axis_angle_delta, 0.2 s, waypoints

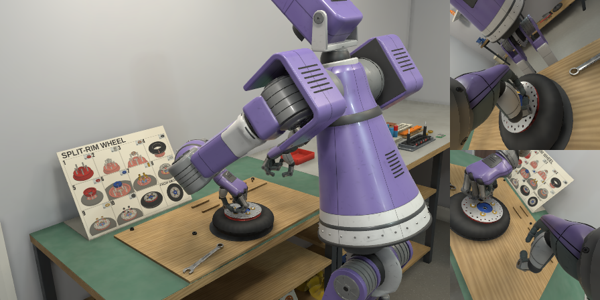R 355 -176 122, 0 -1 -100, 87 50 0, 12, tips 18 27 106, 17 66 108, 6 43 74, -10 40 66. L 355 35 67, 0 -14 -99, 97 24 -3, 2, tips 19 -34 107, 19 -58 107, 7 -44 63, -10 -42 56. Base. Camera -591 967 709, 69 -65 -31, -70 -71 -5

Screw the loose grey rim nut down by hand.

right position: 0.0 0.0 0.0; index: 0.0 0.0 0.0; middle: 0.0 0.0 0.0; ring: 0.0 0.0 0.0
left position: 0.1 -0.1 0.1; rotation: 0.01 -0.13 -0.99 11.0; gripper: 0.0; thumb: 0.0 -0.8 -0.5; index: 0.1 0.9 -0.4; middle: 0.0 0.0 0.0; ring: 0.0 0.0 0.0
base: 0.0 0.0 0.0
